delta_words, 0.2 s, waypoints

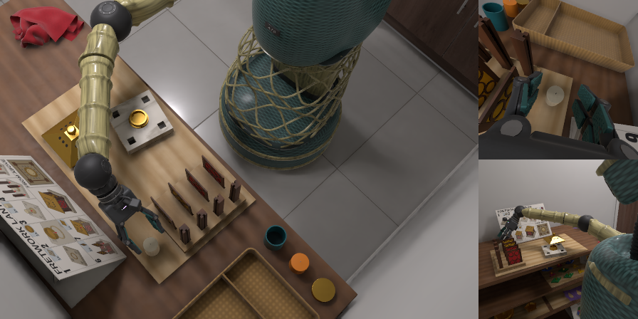R -163 1396 355, 49 72 -48, -70 0 -71, 66. Camera 1506, 5 92 38, 100 -6 0

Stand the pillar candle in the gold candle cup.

R right 1 down 3 near 1
